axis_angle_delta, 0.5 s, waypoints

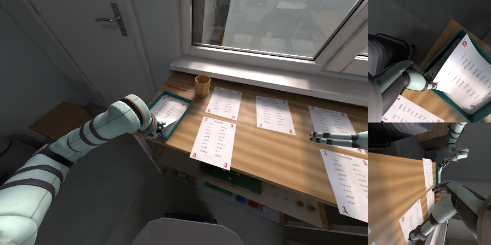R 446 -391 128, 57 0 -82, 0 100 0, 81, tips 13 -19 99, 17 98 99, 3 98 100. L 503 132 59, 78 -35 -53, 48 -21 85, 0, tips 12 -35 105, 15 -42 105, 5 -37 58. Base. Head 6 36. Camera 235 8 450, 59 9 -80, 10 -99 -3

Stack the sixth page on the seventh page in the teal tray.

right thumb: 0.0 0.1 0.1; index: 0.0 0.0 0.0; middle: 0.0 -0.1 0.0
left position: 0.2 -0.2 0.4; gripper: 0.0; thumb: 0.1 0.1 -0.1; index: -0.1 -0.2 0.0; middle: 0.0 0.0 0.2
base: 0.0 0.0 0.0
